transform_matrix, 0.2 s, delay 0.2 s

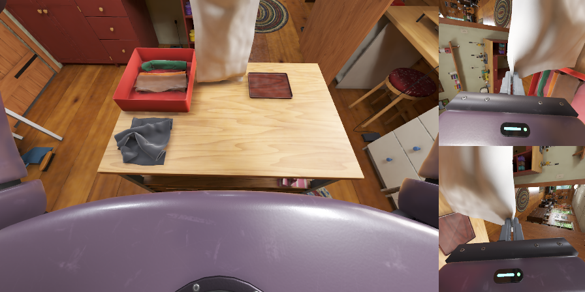R 772 -119 415, 85 0 -53, 53 0 85, 4. L 772 85 415, 85 0 -53, -53 0 -85, 4. Base. Head 0 63. Camera 100 -1 602, 46 0 -89, 0 -100 0
right matrix: 0.000 0.528 0.849 0.772 1.000 -0.002 0.001 -0.119 0.002 0.849 -0.528 0.415; gripper: 0.004
left matrix: 0.002 -0.526 0.850 0.772 -1.000 -0.002 0.001 0.085 0.001 -0.850 -0.526 0.415; gripper: 0.004
base: 0.000 0.000 0.000
head: -0.001 1.100

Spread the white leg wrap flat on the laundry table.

right matrix: 0.000 0.533 0.846 0.732 1.000 -0.002 0.001 -0.119 0.002 0.846 -0.533 0.384
left matrix: 0.001 -0.539 0.842 0.732 -1.000 -0.002 0.000 0.085 0.002 -0.842 -0.539 0.384
head: 0.000 1.099
